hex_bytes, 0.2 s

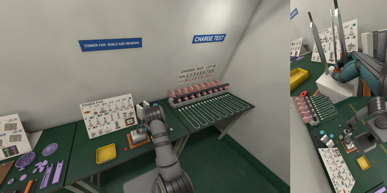R -55 687 445, -81 50 -31, -44 -15 89, 15, tips 14 26 104, 19 50 104, 6 57 105. Base. Camera 776, 0 60 80, 100 0 0

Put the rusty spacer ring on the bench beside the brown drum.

8027FF7F3800800800F8A7FD7E480F80080E80480080C80D800800800
